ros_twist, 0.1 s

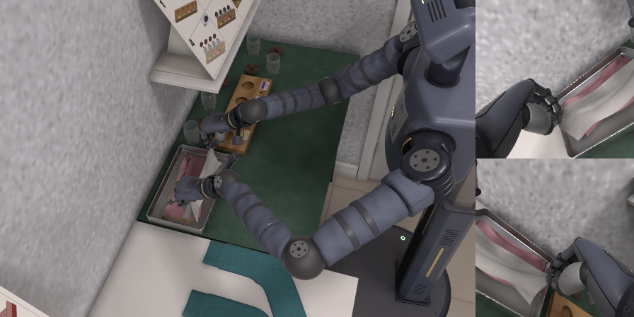R 656 -36 126, 22 -1 -98, 97 -5 22, 0, tips 15 33 123, 21 46 124, 4 44 125, -13 47 122, -28 49 109. L 674 169 116, 21 -4 -98, -96 18 -21, 0, tips 18 -41 122, 21 -57 123, 4 -47 126, -12 -47 121, -27 -89 109. Base. Camera 320 950 1372, 15 -60 -79, -98 -18 -5

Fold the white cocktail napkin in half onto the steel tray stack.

right_twist: {linear: {x: 0.020, y: 0.002, z: -0.039}, angular: {x: 0.00, y: 0.00, z: 0.00}}
right_gripper: {position: 0.000}
right_thumb: {thumb_x: 0.000, thumb_y: 0.000, thumb_z: 0.000}
right_index: {index_x: 0.000, index_y: 0.000, index_z: 0.000}
right_middle: {middle_x: 0.000, middle_y: 0.000, middle_z: 0.000}
right_ring: {ring_x: 0.000, ring_y: 0.000, ring_z: 0.000}
right_little: {little_x: 0.000, little_y: 0.000, little_z: 0.000}
left_twist: {linear: {x: 0.045, y: -0.004, z: -0.059}, angular: {x: -0.05, y: 0.07, z: 0.00}}
left_gripper: {position: 0.000}
left_thumb: {thumb_x: 0.000, thumb_y: 0.000, thumb_z: 0.000}
left_index: {index_x: 0.000, index_y: 0.000, index_z: 0.000}
left_middle: {middle_x: 0.000, middle_y: 0.000, middle_z: 0.000}
left_ring: {ring_x: 0.000, ring_y: 0.000, ring_z: 0.000}
left_little: {little_x: 0.000, little_y: 0.000, little_z: 0.000}
cmd_vel: {linear: {x: 0.000, y: 0.000}, angular: {z: 0.00}}
